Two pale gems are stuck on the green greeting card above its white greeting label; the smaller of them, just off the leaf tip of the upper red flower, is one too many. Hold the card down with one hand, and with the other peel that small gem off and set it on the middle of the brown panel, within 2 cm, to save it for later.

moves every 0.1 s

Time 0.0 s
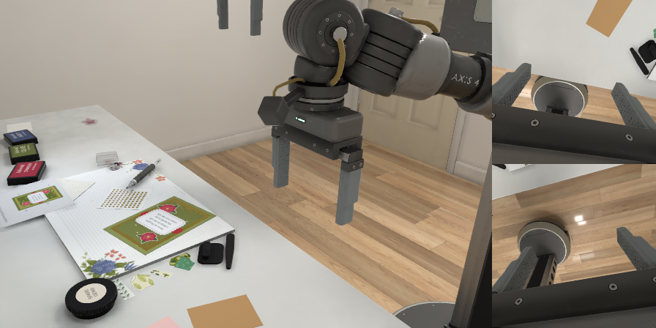C524 R500532496500600500443500582110e532440546 L524571379500600500443500582110e597539394

hold
hold
R499499500499500500500
R497498501498500501500
R495498502497499502500
R493497502496499503500
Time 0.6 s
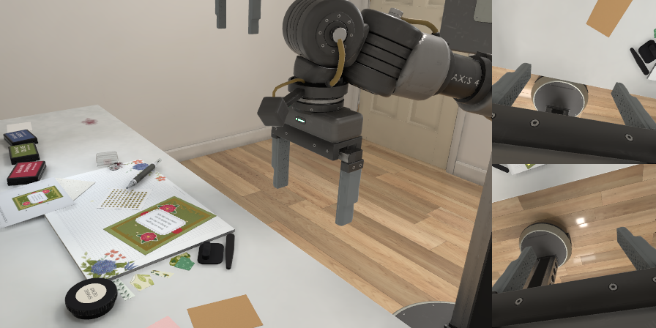C524 R498532497498600497442501581110e532441547 L524571379500600500443500582110e597539394

R491496503494499503500
R489495504493499504500e502511522
R486494505492499505500
R484494505491499506500
R483493506490499507500
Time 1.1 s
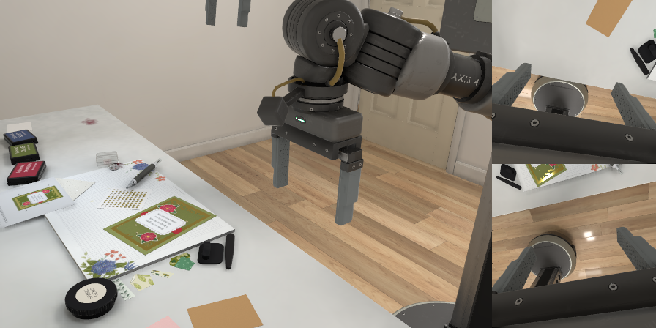C524 R492529499491598484440507580110e534445558 L524571379500600500443500582110e597539394

R481492507489499508500e507521533
R480492509488499508500e507527535
R478492510487499509500e508531536
R477492511487499511500e509534535
R477493512487500512500
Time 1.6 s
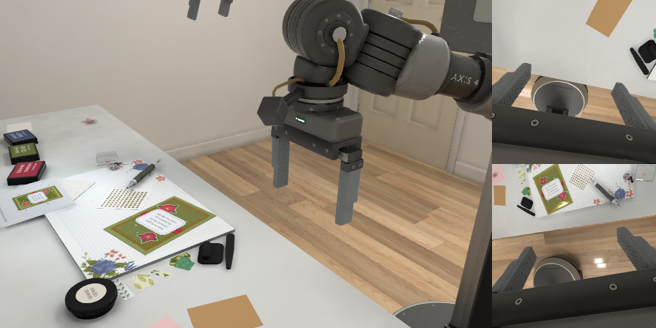C524 R481525504476590463437514576110e538459574 L524571379500600500443500582110e597539394

R477494513487500512500
R476495513486501513500
R475496514486502513500
R475498515486503513500
R476500515487503513500
